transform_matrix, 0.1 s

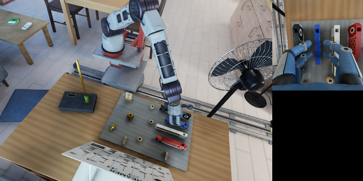R 736 564 70, 1 38 -93, 100 -3 0, 31, tips 19 -24 146, 18 23 146, -18 24 146, -18 -24 146. Base. Camera 1245 403 854, -62 -12 -78, -29 95 9
matrix: 0.031 0.999 0.009 0.736 0.926 -0.032 0.377 0.564 0.377 -0.003 -0.926 0.070; gripper: 0.031; thumb: 0.019 -0.024 0.146; index: 0.018 0.023 0.146; middle: -0.018 0.024 0.146; ring: -0.018 -0.024 0.146
base: 0.000 0.000 0.000

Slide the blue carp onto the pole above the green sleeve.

matrix: 0.030 0.999 0.010 0.736 0.926 -0.032 0.377 0.566 0.377 -0.003 -0.926 0.048; gripper: 0.030; middle: -0.018 0.023 0.146; ring: -0.018 -0.023 0.146
